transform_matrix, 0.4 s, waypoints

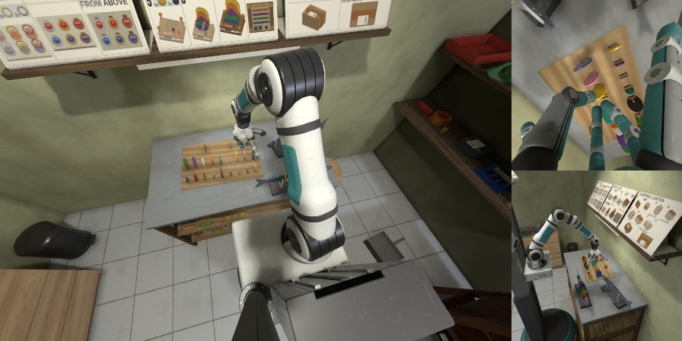R 594 87 184, 5 0 -100, -11 99 0, 13, tips 0 -15 146, 111 -36 131, 8 12 147, -8 12 146, -111 -36 131. Base. Head -14 59. Camera 8 171 897, 50 -12 -86, -24 -97 0
matrix: -0.992 -0.114 0.050 0.594 -0.114 0.993 0.004 0.087 -0.050 -0.002 -0.999 0.184; gripper: 0.013; thumb: 0.000 -0.015 0.146; index: 0.111 -0.036 0.131; middle: 0.008 0.012 0.147; ring: -0.008 0.012 0.146; little: -0.111 -0.036 0.131
base: 0.000 0.000 0.000
head: -0.243 1.032

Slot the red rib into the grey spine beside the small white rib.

matrix: -1.000 -0.005 0.019 0.567 -0.005 1.000 0.007 0.249 -0.019 0.007 -1.000 0.175; thumb: 0.000 -0.014 0.146; index: 0.112 -0.037 0.129; little: -0.114 -0.037 0.128
